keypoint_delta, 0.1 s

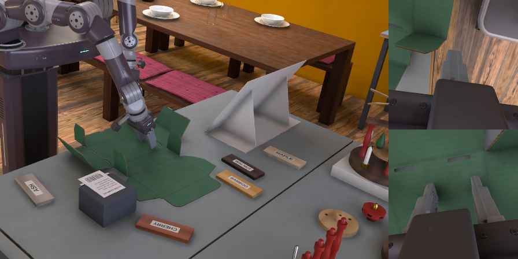R -70 826 1504, 28 92 28, 72 0 -70, 51. L -176 757 1680, 0 98 -20, -73 13 67, 0. Base. Camera 845, 5 45 89, 99 -12 0

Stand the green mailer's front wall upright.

R500506501504501495497501501 L501501498500499501500499501 B500500500
